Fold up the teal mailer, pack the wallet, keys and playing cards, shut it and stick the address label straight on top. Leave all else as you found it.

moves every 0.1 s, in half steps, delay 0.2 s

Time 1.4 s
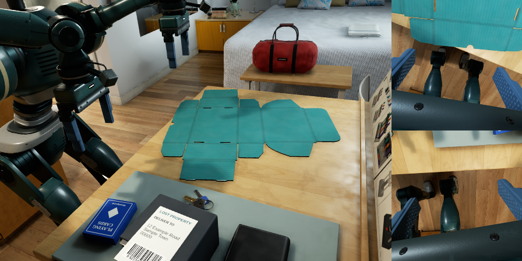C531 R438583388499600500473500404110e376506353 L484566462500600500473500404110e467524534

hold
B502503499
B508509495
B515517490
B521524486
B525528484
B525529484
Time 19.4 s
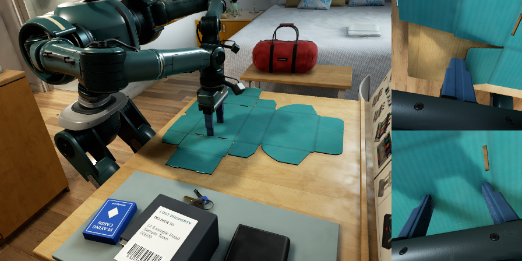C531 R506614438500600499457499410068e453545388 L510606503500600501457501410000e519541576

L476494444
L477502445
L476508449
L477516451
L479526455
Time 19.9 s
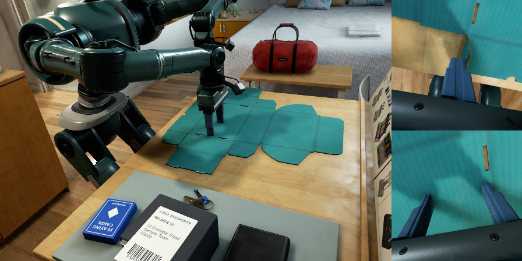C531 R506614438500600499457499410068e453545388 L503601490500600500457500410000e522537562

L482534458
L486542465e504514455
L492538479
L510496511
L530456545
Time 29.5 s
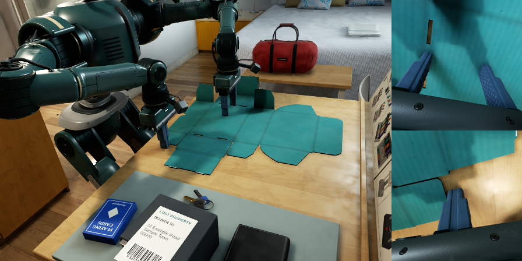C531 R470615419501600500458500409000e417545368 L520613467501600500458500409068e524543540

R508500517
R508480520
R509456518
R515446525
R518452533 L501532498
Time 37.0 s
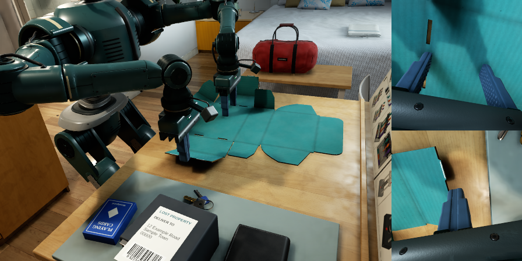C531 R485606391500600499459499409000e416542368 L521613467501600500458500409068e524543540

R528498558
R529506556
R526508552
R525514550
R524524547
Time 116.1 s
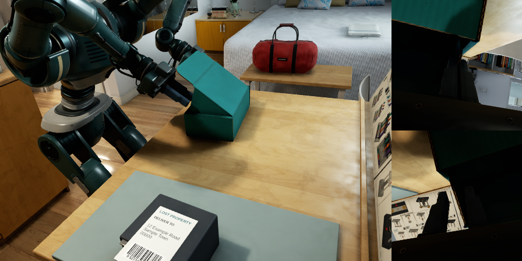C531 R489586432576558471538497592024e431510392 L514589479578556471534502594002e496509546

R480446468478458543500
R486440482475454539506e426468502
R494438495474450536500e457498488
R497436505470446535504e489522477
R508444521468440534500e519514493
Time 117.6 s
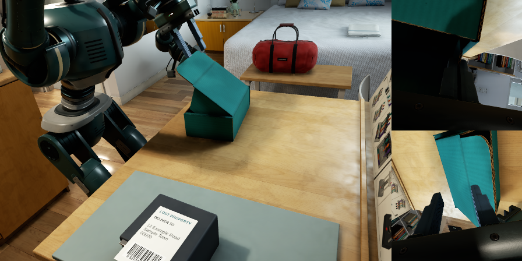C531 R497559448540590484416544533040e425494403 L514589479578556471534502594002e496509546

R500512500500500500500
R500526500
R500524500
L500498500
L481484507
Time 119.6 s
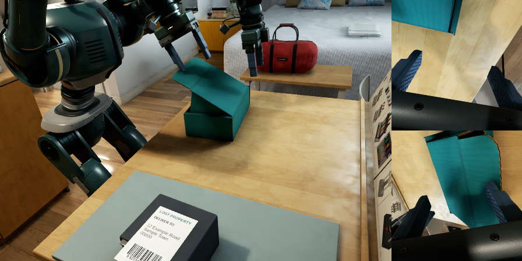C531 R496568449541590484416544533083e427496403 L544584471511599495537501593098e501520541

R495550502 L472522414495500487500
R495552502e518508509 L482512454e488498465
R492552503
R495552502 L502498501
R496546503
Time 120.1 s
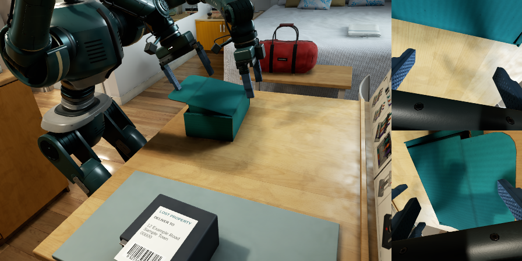C531 R494582449541590484416544533109e431499403 L538589451519598493537499593110e498524522

R499524502
R500506500
hold
hold
hold
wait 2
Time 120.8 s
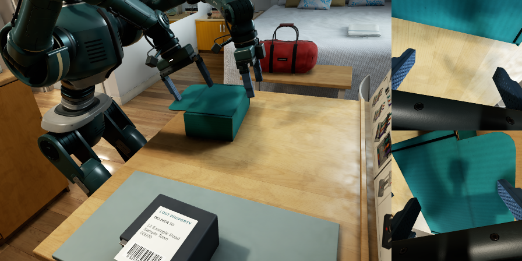C531 R493589450541590484416544533109e435502404 L538589451519598493537500593110e498523523

R501500498
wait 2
R492510503506500516500 L486524496504500511500
R482518505512500530500 L476546491508500521500
R476524509513500533500 L474556490510500525500
R475524510511500528500 L478546494509500522500
R486528507508500520500 L482528500507500514500
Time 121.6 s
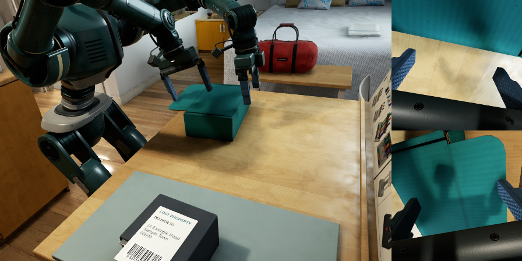C531 R492591450530594488412533535109e436504402 L536593450512599495537500593110e498528519

R500530500505500513500 L487512505
R509522495503500508500 L492504503501500503500
R514508493
R514502493
R513500495
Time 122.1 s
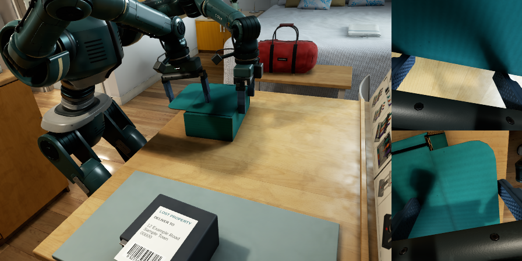C531 R489597451514599495408515536109e439511400 L532600450500600500537500593110e497533515

R518496495493500481500e494480513
R524490491487500467500e488462521
R527480491490500475500
R533472487 L488502501501504503500
R541470484501502498500
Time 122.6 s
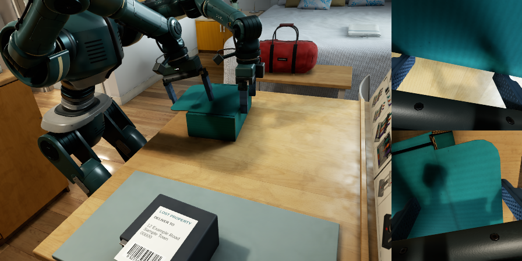C531 R492597450525596490410527534110e439508402 L533600450501600500535500594110e497534515

R546474482502502501490
R541482484
R536492484498502495479
R531506486499502493500
R523516489497502492490
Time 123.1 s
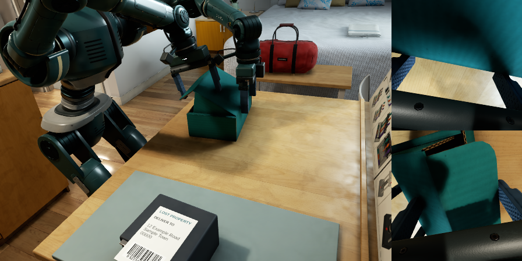C531 R499589447526596490410528534099e438507402 L533600450502600499534500594110e498534515

R518518491497502492490
R514512493497500492490
R509510495499500497500
hold
hold
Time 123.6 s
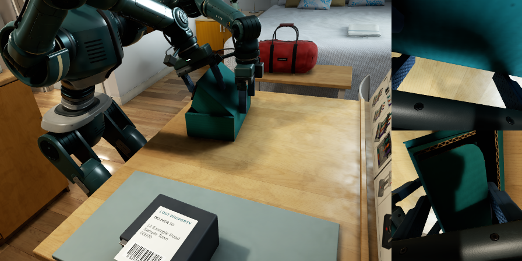C531 R505589445538591485415541533078e438506404 L532600450501600500535500594110e498533516

hold
R501508498 L515470514496518489496
R504510497502502501497 L535442530494536480487
R506510496501502503500 L541438544497556483500
R509512495503502508500 L533460551503570495489
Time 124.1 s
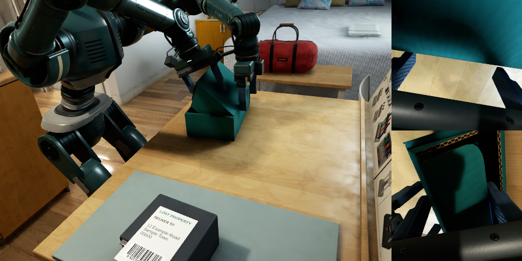C531 R505589445538591485415541533078e438506404 L535596452506600498543499590104e498532518

R509512495504500511500 L527476555509576500500
R506512496506500512500 L521482559510576502493
R498512499507502514500 L511486561509576504500
R493514501508502517500 L503490563509576504494
R490516502508500520500 L496494564508576506500e505492555
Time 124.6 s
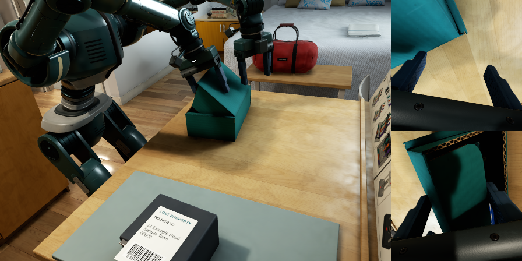C531 R507590444534593486413537533077e439508403 L541587465509600496586495552081e501526533

R488518503509500522504 L488498567508576506495
R488520503509500522500 L485500568506576507500
R488516503509502524509 L485500564506570507500
R484512506511502528500 L490500540505544504500
R484512506511500528510 L497500512
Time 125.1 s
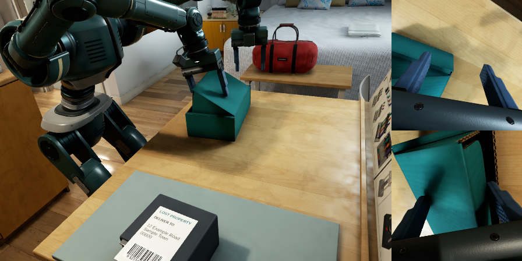C531 R505592445520598492409521535087e441512402 L539585485501600498597498476070e503525549

R483512508510500525500
R484514506509500522506
R487516505508500520500
R492516503507500519500e513516506
hold
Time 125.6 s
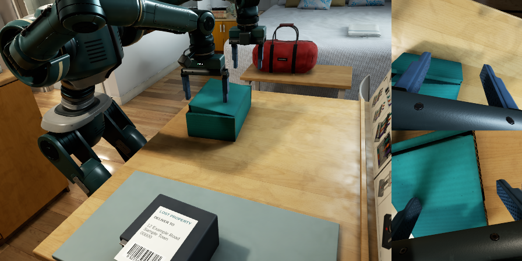C531 R502594446501600500407501537106e444517402 L538585488500600500593500463070e503526554

R495508502
hold
hold
R494486490496500505489
R491468478491500505475
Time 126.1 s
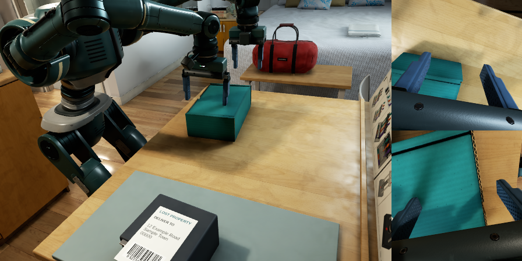C531 R501595446494600503407494536106e446519403 L538585488500600500593500464070e503525554

R490470469488500503500
R490486464486500502475 L497500496503500499484
R491498463483498503500 L483508479514500493500
R491500463483498503479 L469514459528500489471
R489500462484500501500 L461516446535500488500
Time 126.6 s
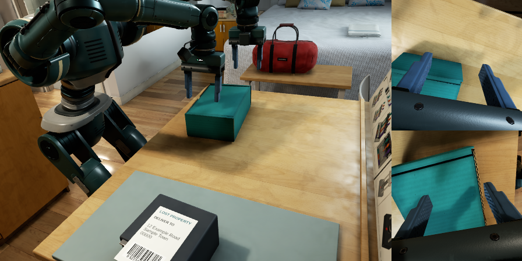C531 R499590439492599492407495537069e444516402 L538586487501600502593500464063e503525553

R489500462484500501480 L464514450533500487500
R489502464484500501500 L477508469520500492500
R491504467484500501500 L491506491506500496500
R496518480e502498505 L499520502
R499534493496498500500 L502536501
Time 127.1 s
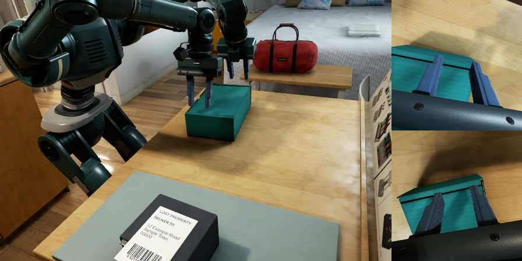C531 R496590430490597479407499537038e442513402 L530589476510596525593500464038e501523532

R500540500 L503540499
R500536500500500500500 L500534500
R500530500 L500526500
hold
hold
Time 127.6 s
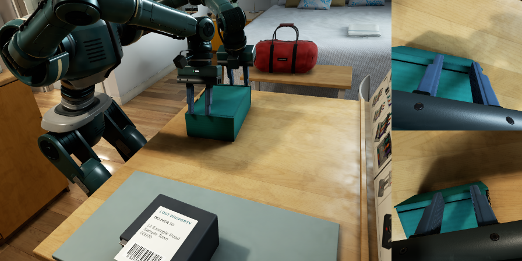C531 R496595428491596474407501536038e443514403 L530594477511596525593499464037e501526532

hold
hold
hold
hold
hold
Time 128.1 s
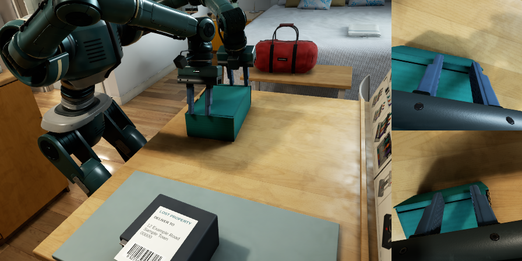C531 R496595428490596474407500536038e444515403 L530595476510596525593499464038e501527531

R500494500 L492486512496500503500
R500460500 L484452525491500505500e497462549
R500428500 L469442547481500507500
R497420501 L449456565473500509497
R500452500 L444474575470500512497
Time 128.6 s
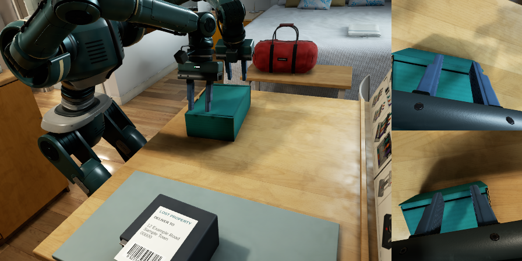C531 R496590427490596474407499536038e442513403 L527589480508597521593500464038e501523537

L449482571472500513500
L466488544483500508500
hold
L498500499501500503500
hold
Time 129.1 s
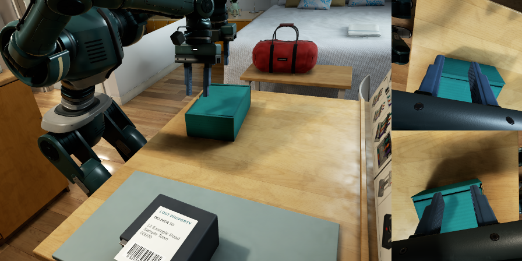C531 R495581428490596474407500536038e439509403 L515582496501600499593499463035e499521568

hold
hold
R500500500
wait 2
B500498501
B500495503
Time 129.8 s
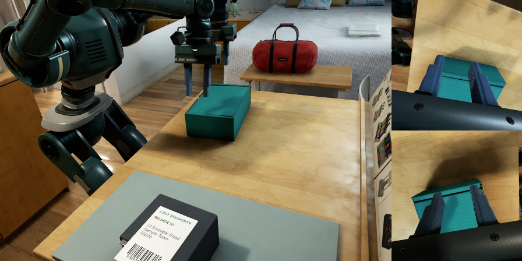C531 R495581428490596474407500536038e439509403 L516582495500600500593500464035e499521568

B500490505
B500484508
B500479511
B500475513
B500471515
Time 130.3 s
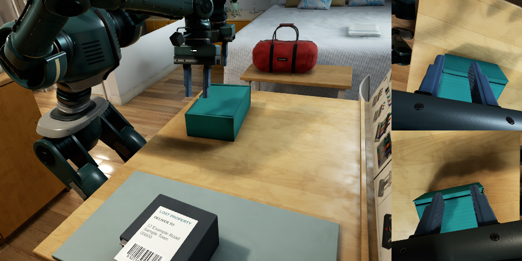C531 R495581425491596474406500534038e439509400 L514583493500600500594500465035e496521566

B500468517
B500466518
B499464518
B499464519
B500464519
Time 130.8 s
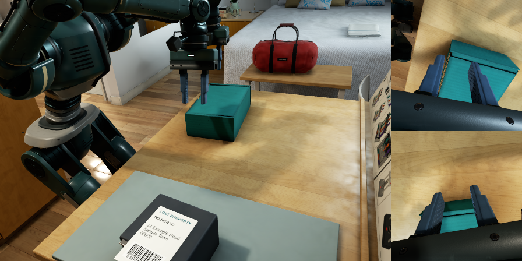C531 R493581415492596474404500529038e439509387 L508583484500600500596500471035e487521556

B501465518
B500467517
B500470516
B500474514
B500477512
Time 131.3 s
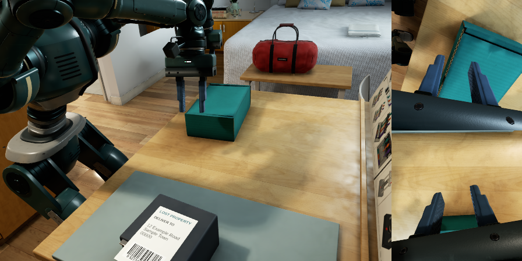C531 R492582405494596473403500523038e440509373 L502583475500600500597500477035e475521545

B499482509
B500487507
B500492504
hold
hold
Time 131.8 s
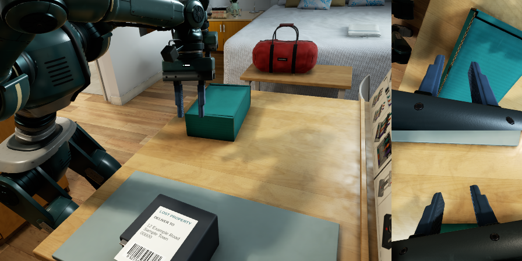C531 R491581398495596473402500519038e441509364 L499582469500600500598500481035e469521537

hold
hold
hold
R494502457504484500504
R487504416508466497508
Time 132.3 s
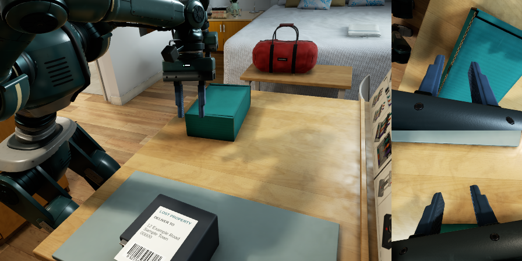C531 R492581398495596473402500518038e441509364 L499583469500600500598500481035e469521537

R484504397511460496500
R484504399511460496504
R484504404511460496500e426520414
R482504403511460496504
R483504401512460494500
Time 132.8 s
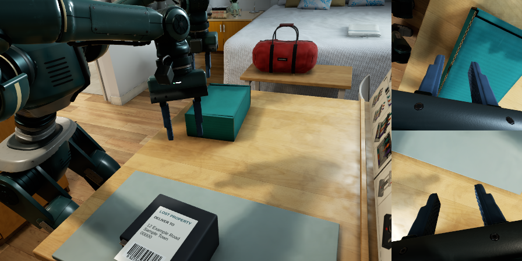C531 R488583376505598481401502487050e429512344 L499583469500600500598500481035e469521537

R483504401512460494505
R479504404514460493500
R478502406514458493504
R477500405514458493500e429544464
R477500405514458493504e437536474
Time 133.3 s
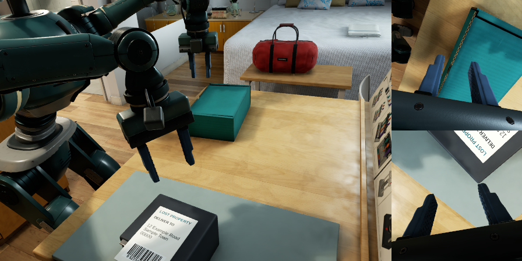C531 R483584349515599498413512452063e407523324 L499583469500600500598500482035e469521537

R477500405517458492500
R474500406517458492504
R471500407517458492500
R471500416515462492500
R483500448510476494500
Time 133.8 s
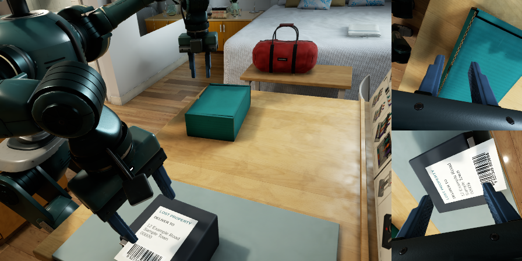C531 R476584324518596521439528426071e392534317 L499583469500600500598500482035e469521537

hold
hold
hold
R500500500
hold
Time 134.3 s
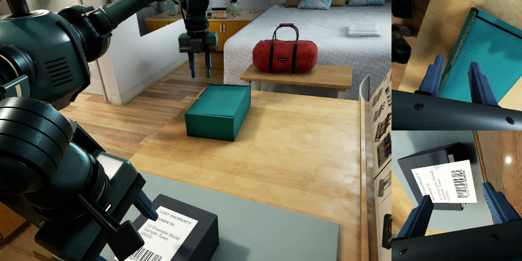C531 R473583315518594530451535420071e390537316 L499583469500600500598500482035e469521537

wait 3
R503520512
R506538520500498500500
R505538518
R506528512
R506524507
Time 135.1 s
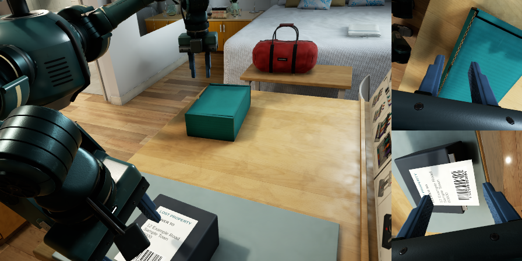C531 R473586316518594529451534420071e390538316 L499583469500600500598500481035e469521537

R506520507
R506502510
R507482512
R508470515
R509470518500500500485
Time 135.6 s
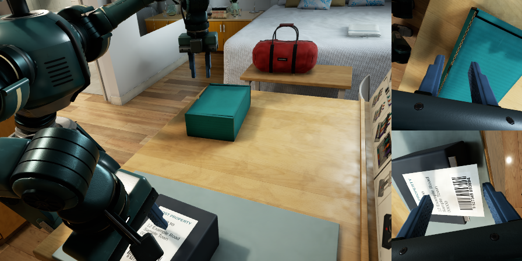C531 R475593319518594529452534420071e391539316 L499583469500600500598500481035e469521537

R506480512
R498492499500500500475
R497498492
R497500492500500500479
R496500494
